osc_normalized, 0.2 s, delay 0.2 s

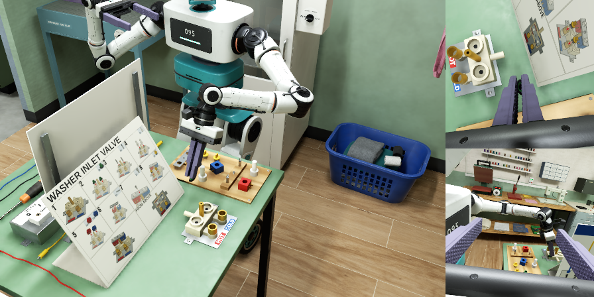R 306 -82 429, -2 99 -12, 100 3 3, 128. L 542 331 100, 43 3 -90, 7 -100 0, 7. Base. Camera 1347 1070 992, -64 -49 -59, -61 79 0

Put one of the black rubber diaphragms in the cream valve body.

[0.000, 0.000, 0.000, 0.000, 0.000, 0.000, -1.00, 0.196, 0.192, 0.088, 0.002, -0.003, 0.031, 0.91, 0.000, 0.000, 0.000]
